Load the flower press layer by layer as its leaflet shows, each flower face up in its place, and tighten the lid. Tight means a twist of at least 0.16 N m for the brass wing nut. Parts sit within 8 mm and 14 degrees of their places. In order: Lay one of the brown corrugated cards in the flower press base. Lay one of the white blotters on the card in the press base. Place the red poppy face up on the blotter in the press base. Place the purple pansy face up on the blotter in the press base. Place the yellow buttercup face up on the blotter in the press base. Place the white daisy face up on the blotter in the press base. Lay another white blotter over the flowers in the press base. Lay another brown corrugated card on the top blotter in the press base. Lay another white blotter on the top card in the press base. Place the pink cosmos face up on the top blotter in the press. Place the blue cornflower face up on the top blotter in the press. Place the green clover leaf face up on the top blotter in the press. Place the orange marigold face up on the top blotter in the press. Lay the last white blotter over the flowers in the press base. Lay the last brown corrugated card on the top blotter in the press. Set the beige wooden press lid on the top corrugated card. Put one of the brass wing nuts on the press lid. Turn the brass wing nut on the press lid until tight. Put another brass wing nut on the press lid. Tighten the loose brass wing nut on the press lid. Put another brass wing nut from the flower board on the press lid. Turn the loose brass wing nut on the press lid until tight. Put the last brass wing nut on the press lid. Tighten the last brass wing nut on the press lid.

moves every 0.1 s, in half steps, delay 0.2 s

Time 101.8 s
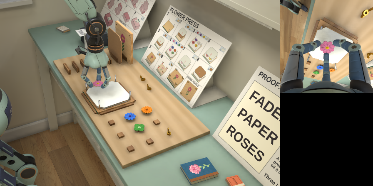C536 R465685522500600500589500545039t500474647i526514646m476514647e417552508

hold
hold
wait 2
R500508500
R501518498
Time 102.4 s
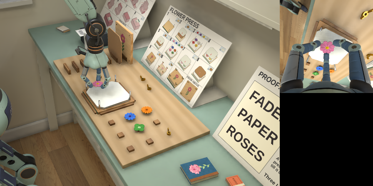C536 R465685522500600500589500545039t500474647i526514646m476514647e417552508

R499526497i496500499
R498528499
R500522500
R500512500t500502499i498499499m502499499
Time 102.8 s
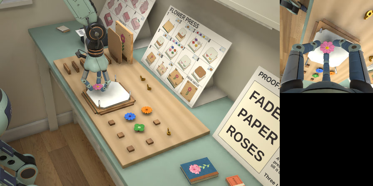C536 R464690522499600500589500545039t500474647i525515646m476514647e420555509

Rt500501500i499499500m501500500
R500502500t500499500i501500500m499501500
Rt500496500i503501500m498501500
Rt500496500i504502500m497502500
